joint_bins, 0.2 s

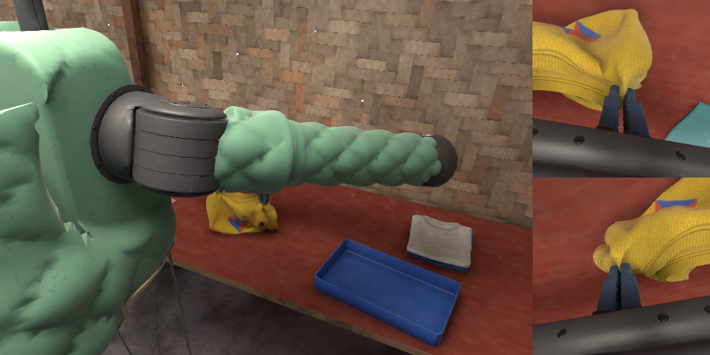R joints 73 39 -102 118 -128 76 -95, 653 -77 932, 26 0 -97, -2 100 0, 3. L joints 66 42 -93 119 49 -80 82, 649 102 931, 26 0 -97, -2 100 0, 7. Torso joints 847. Base. Camera -329 -599 1644, 77 40 -49, 47 -89 0

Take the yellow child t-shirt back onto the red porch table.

122 128 124 131 119 128 134 0 122 129 124 131 119 130 133 12 128 128 128 128
